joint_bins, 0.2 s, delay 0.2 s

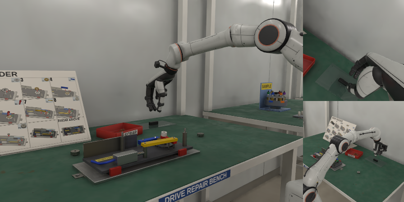R joints -21 46 53 -15 52 -10, 825 311 89, -1 0 -100, 95 32 -1, 26, tips 21 43 176, 33 90 178, 9 90 178, -14 58 94, -31 56 85. Torso joints 367. Camera -282 726 259, 94 -33 -12, -33 -94 0

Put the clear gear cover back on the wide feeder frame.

128 130 130 129 124 129 50 128 128 128 128 128 128 128 128 128 128 128 128 128 128 128 128
